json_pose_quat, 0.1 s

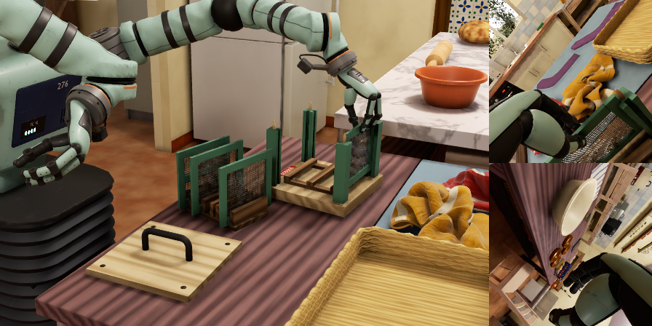R 474 -375 240, -49 -80 -34, 87 -48 -12, 33, tips 12 16 104, 18 62 105, 3 62 105. L 741 239 161, 1 0 -100, -100 7 -1, 1, tips 13 -31 104, 18 -44 106, 3 -45 105. Base. Camera 1099 -942 564, -43 82 -37, 89 47 0
{"right": {"position": [0.474, -0.375, 0.240], "rotation": [0.247, 0.686, 0.445, -0.520], "gripper": 0.033, "thumb": [0.012, 0.016, 0.104], "index": [0.018, 0.062, 0.105], "middle": [0.003, 0.062, 0.105]}, "left": {"position": [0.741, 0.239, 0.161], "rotation": [0.005, -0.680, 0.733, -0.002], "gripper": 0.001, "thumb": [0.013, -0.031, 0.104], "index": [0.018, -0.044, 0.106], "middle": [0.003, -0.045, 0.105]}, "base": [0.000, 0.000, 0.000]}

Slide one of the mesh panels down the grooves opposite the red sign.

{"right": {"rotation": [0.247, 0.686, 0.445, -0.521], "thumb": [0.013, 0.017, 0.105], "index": [0.018, 0.061, 0.105], "middle": [0.003, 0.062, 0.106]}, "left": {"position": [0.741, 0.239, 0.146], "thumb": [0.015, -0.041, 0.101], "index": [0.017, -0.037, 0.103], "middle": [0.004, -0.042, 0.103]}}
